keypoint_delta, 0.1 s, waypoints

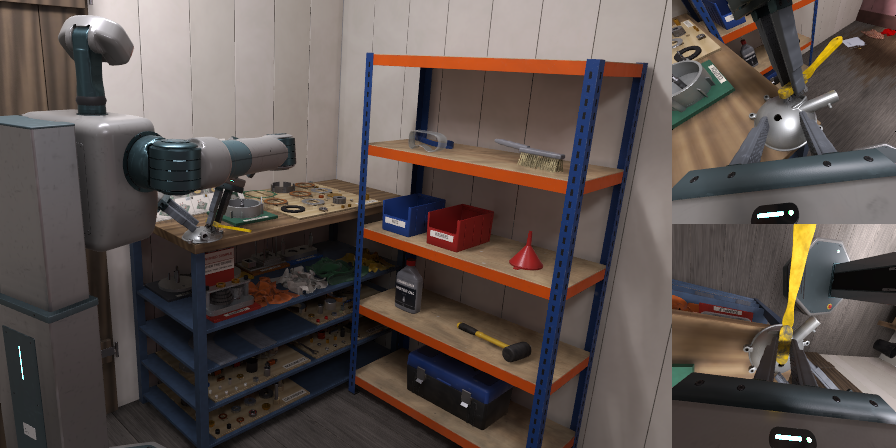R -392 545 1853, -27 94 -22, -60 -35 -72, 21. L -465 564 1867, 75 65 11, 14 -1 -99, 57. Base. Camera 1470, 1 28 96, 100 -4 0

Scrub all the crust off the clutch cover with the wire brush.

R531509473487493485512507515 L502511500497505495494505504 B500500501
